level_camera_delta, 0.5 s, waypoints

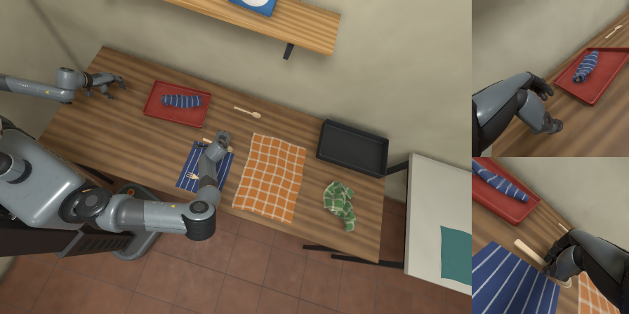R 40 1078 446, 1 100 1, 29 -1 96, 5, tips 17 34 124, 24 57 124, 6 55 125, -13 41 58. L -453 1000 660, 20 98 -3, -56 9 -82, 55, tips 17 -11 124, 27 -83 125, 6 -83 125, -13 -40 67. Base. Camera 1146, 11 94 33, 99 -11 0

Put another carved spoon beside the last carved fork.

R448502393500502501495t501510497i500496499m500495498r500500500 L500500500500500500501t500500500i500500500m500499499r500500500 B500500500
